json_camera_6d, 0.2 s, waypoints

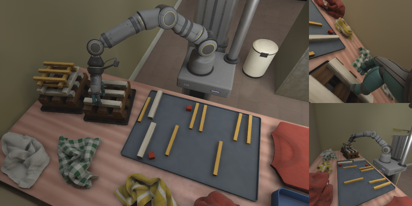R -232 -20 845, 3 60 80, -17 79 -59, 36, tips 13 15 104, 17 64 105, 4 64 105. Base. Camera 790, -3 -60 -80
{"arm": {"position": [-0.232, -0.020, 0.845], "rotation": [0.985, 0.118, -0.125, -0.169, 0.789, -0.591], "gripper": 0.036, "thumb": [0.013, 0.015, 0.104], "index": [0.017, 0.064, 0.105], "middle": [0.004, 0.064, 0.105]}, "base": [0.000, 0.000, 0.000]}

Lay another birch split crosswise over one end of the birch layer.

{"arm": {"position": [-0.214, -0.023, 0.818], "rotation": [0.944, 0.246, -0.221, -0.330, 0.759, -0.562], "gripper": 0.037, "thumb": [0.013, 0.014, 0.104], "index": [0.017, 0.064, 0.105], "middle": [0.004, 0.064, 0.105]}, "base": [0.000, 0.000, 0.000]}
